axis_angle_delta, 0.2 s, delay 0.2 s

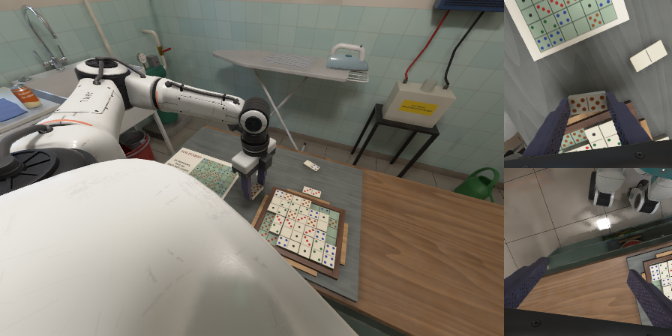R 322 -188 271, 0 0 -100, 0 100 0, 128. L 365 324 68, 1 0 -100, 99 17 1, 58. Base. Head 49 46. Camera 123 61 535, 46 52 -72, 75 -66 0

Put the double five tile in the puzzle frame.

right position: 0.0 0.0 0.0
left position: -3.0 -8.4 -0.6; rotation: 0.00 0.02 1.00 13.8; gripper: 5.4
base: 0.0 0.0 0.0
head: -0.1 0.0
